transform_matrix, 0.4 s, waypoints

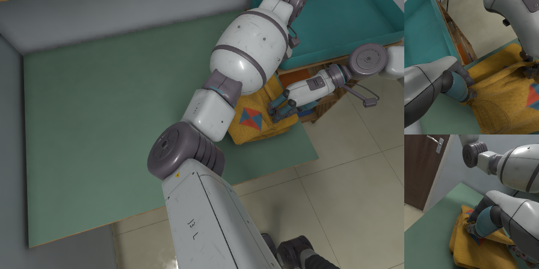R 480 -102 76, 0 37 -93, 11 92 37, 0, tips 21 47 153, 29 66 155, 6 65 155. L 652 -113 79, 2 51 -86, -6 86 50, 0, tips 22 -47 154, 30 -68 155, 6 -65 155. Base. Camera 259 241 721, 35 -15 -93, -34 -94 2
right matrix: -0.994 0.112 0.003 0.480 0.105 0.922 0.372 -0.102 0.039 0.370 -0.928 0.076; gripper: 0.000; thumb: 0.021 0.047 0.153; index: 0.029 0.066 0.155; middle: 0.006 0.065 0.155
left matrix: -0.998 -0.057 0.015 0.652 -0.042 0.861 0.506 -0.113 -0.042 0.505 -0.862 0.079; gripper: 0.000; thumb: 0.022 -0.047 0.154; index: 0.030 -0.068 0.155; middle: 0.006 -0.065 0.155
base: 0.000 0.000 0.000

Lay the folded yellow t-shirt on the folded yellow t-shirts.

right matrix: -0.994 0.111 0.004 0.480 0.105 0.925 0.366 -0.110 0.037 0.364 -0.931 0.073; thumb: 0.024 0.074 0.143; index: 0.029 0.047 0.147; middle: 0.007 0.055 0.150
left matrix: -0.998 -0.056 0.021 0.652 -0.038 0.861 0.506 -0.126 -0.046 0.505 -0.862 0.076; thumb: 0.025 -0.075 0.143; index: 0.029 -0.050 0.148; middle: 0.007 -0.057 0.151
base: -0.001 -0.001 0.001
